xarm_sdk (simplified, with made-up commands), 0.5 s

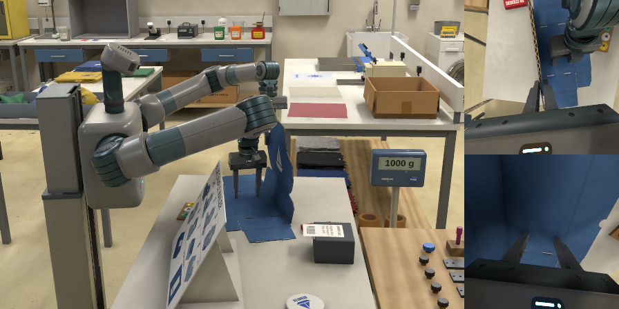R 481 103 817, -2 20 -98, -100 -9 0, 67. L 576 179 985, 0 -23 -97, -100 -9 2, 10. Base. Camera 308 -1780 1617, 6 94 -33, 100 -7 -2
right.set_servo_cartesian([481.3, 102.6, 816.8, -180.0, 11.8, -84.8])
right.set_gripper_position(444)
left.set_servo_cartesian([575.8, 179.1, 985.1, 178.7, -13.1, -84.3])
left.set_gripper_position(69)
base.move(0.0, 0.0, 0.0)

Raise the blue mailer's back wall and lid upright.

right.set_servo_cartesian([482.5, 103.0, 802.8, -180.2, 12.0, -85.1])
right.set_gripper_position(449)
left.set_servo_cartesian([629.7, 169.9, 928.5, 154.6, -31.2, -70.9])
left.set_gripper_position(462)
